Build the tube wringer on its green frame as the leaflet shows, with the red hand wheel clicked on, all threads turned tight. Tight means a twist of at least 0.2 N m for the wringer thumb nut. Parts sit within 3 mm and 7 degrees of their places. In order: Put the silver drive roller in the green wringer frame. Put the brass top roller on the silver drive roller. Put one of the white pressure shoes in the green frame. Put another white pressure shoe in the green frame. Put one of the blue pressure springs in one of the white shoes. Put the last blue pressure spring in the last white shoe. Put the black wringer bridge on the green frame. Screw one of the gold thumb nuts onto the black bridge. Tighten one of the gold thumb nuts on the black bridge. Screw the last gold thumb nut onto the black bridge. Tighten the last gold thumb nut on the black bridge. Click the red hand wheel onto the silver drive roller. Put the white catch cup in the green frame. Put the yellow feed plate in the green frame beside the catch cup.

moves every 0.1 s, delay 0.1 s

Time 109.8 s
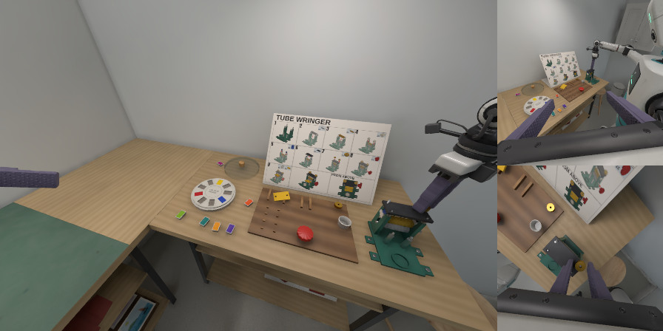C535 R623591327500600501587500549035e629530252 L434537284586538535545475415128e372574218

R498485501500489500500
R488484507500492500500
R478488513500488500505e490491515
R472495517500485500500e487491520
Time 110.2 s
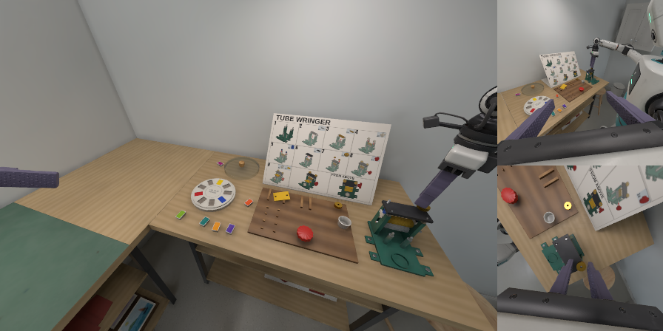C535 R618585330500600501577500564035e627527255 L434537284586538535545475415128e372574218

R469501519500483500500
R468507519500483500500
R469509519500483500500
R470511518500483500500
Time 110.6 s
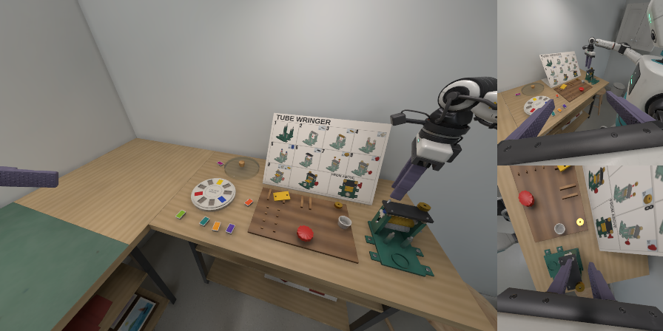C535 R605587338500600500558500582040e620526265 L434537284586538535545475415128e372574218

R470513518500483500500
R472515517500483500500
R473518516500482500500
R474521516501482500500
